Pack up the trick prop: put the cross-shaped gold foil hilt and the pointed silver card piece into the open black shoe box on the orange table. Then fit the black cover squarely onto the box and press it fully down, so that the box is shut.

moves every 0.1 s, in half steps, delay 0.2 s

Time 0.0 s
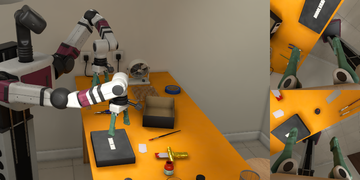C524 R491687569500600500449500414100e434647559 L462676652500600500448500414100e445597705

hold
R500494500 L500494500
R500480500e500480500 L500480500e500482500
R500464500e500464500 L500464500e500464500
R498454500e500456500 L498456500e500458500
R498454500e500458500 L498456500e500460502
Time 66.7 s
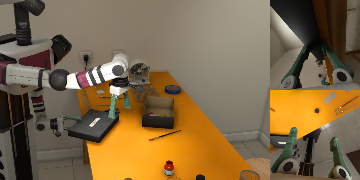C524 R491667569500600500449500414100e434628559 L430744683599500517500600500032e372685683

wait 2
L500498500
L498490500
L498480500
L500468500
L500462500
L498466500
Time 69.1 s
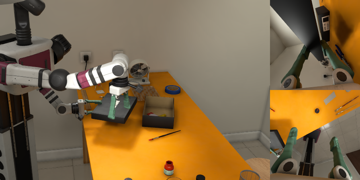C524 R491667569500600500449500414100e434628559 L462720694596500528500600500031e370678696

L582494535500492500500
L584496537500492500500
L584498537500494500500
L584500537500494500500
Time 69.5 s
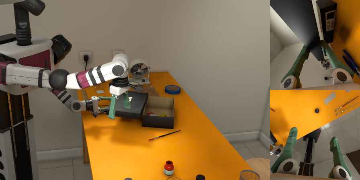C524 R491667569500600500449500414100e434628559 L481718701594500533500600500031e385683703

L583502539500492500500
L583502539
L581504539500494500500
L579504538500494500500
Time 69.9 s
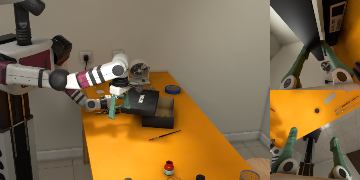C524 R491667569500600500449500414100e434628559 L499718710593500536500600500031e402685707

L574504535500494500500
L557504527500494500500
L538502520
L518500511
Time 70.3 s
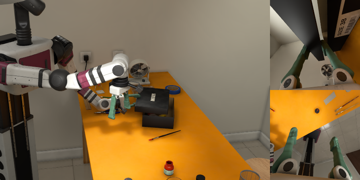C524 R491667569500600500449500414100e434628559 L515719717592500540501600500031e417686706

hold
hold
hold
L499512496505498495500
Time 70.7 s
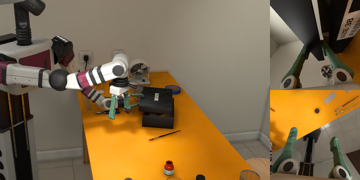C524 R491667569500600500449500414100e434628559 L517719718591500540500600500031e419686706

L498524493509498490500
L499524494506498491500
L499520496503500497500
L499516498
